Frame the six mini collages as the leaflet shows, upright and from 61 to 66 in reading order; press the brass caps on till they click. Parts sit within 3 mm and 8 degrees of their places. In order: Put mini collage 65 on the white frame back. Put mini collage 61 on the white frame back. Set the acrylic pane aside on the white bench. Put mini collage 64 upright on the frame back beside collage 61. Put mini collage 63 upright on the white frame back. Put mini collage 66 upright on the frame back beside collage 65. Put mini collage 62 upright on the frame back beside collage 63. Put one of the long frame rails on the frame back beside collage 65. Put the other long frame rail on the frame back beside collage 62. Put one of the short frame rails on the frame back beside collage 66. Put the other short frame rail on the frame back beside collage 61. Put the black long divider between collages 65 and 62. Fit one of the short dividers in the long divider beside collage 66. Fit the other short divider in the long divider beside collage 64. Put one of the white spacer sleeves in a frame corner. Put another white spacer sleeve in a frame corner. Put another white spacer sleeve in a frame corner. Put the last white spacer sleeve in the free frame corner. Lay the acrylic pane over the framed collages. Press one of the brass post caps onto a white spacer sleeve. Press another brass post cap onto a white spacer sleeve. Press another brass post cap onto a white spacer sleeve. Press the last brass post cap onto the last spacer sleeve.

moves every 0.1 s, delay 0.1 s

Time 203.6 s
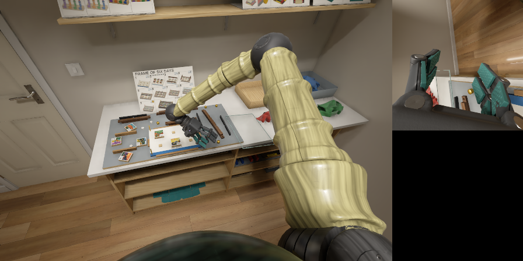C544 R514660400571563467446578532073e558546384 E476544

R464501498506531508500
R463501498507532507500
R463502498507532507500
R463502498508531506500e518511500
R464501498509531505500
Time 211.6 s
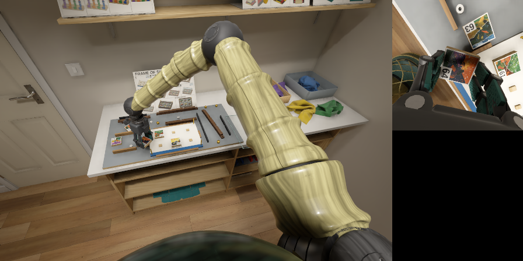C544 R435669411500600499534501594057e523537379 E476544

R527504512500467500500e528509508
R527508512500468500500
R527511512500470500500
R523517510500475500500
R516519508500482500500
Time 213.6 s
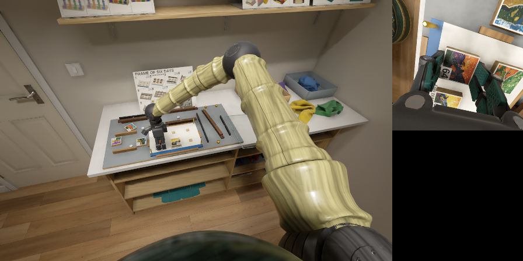C544 R450684417501600500476500597057e537550385 E476544

hold
hold
hold
R500499499500500500510
hold
R500500500
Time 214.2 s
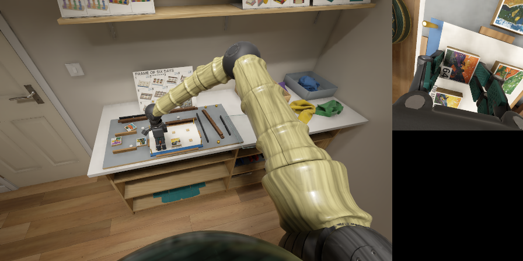C544 R450684417501600500476500597068e537550385 E476544

hold
R499495500
R498485500
R489479502500500500508
R473480506
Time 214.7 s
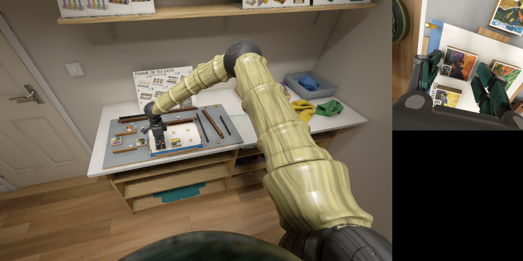C544 R446678418500600500476500597075e537548384 E476544

R456487509
R446495512
R447501511500499500500e454517493
R455504509e460519493
R469507507e472517494
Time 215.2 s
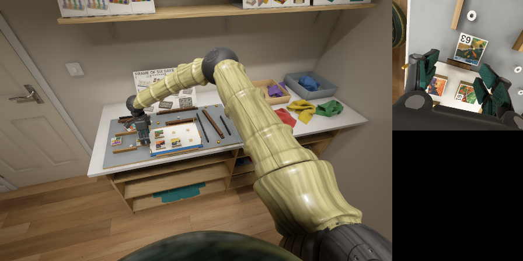C544 R424676423501600499475501597076e517555382 E476544

R483511504
R493510502
hold
hold
hold
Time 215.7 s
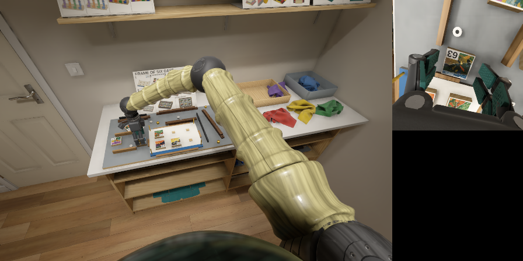C544 R419679424501600499475501597076e511559381 E476544

hold
R501508500501500500494
R501515500501500501500
R500517499
R500513500
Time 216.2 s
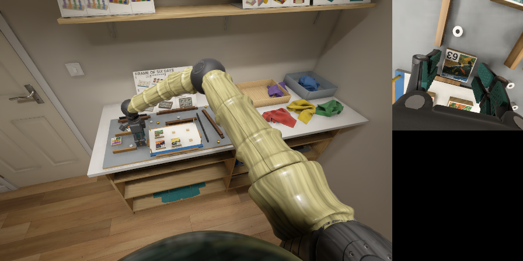C544 R419684424500600500475500597070e511562381 E476544

R500507500
hold
hold
R500500499500500500460
R500500499500500500460
R500500500500500500460
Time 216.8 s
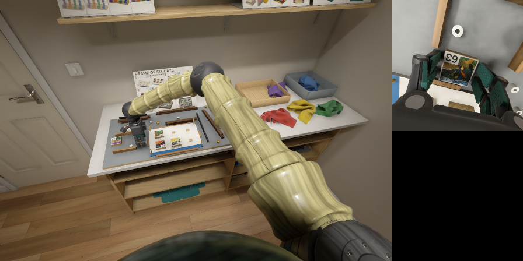C544 R419686424500600500475500597065e511564381 E476544

R500500500500500500460
R500500500500500500490
R500499500500500500490
R500499500500500500490
hold
R500500499
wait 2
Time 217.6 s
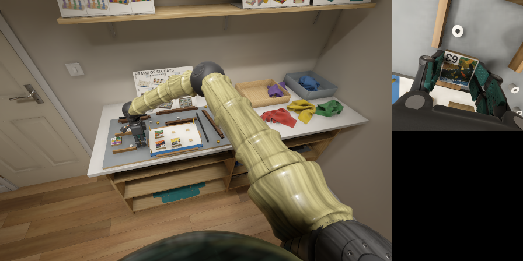C544 R419686424500600500475500597057e511564381 E476544

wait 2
R500490500
R501480501
R509475504500496500500
R520478506500490499500
R531484511500484500500
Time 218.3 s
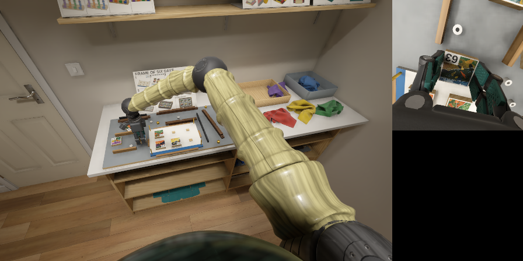C544 R422678426500600501471499596057e517557382 E476544

R537490514499479500500
R540495515499475500500
R539497514500474499500e534497505
R537498513500473499500e531498504
R536499513500473500500e530501504
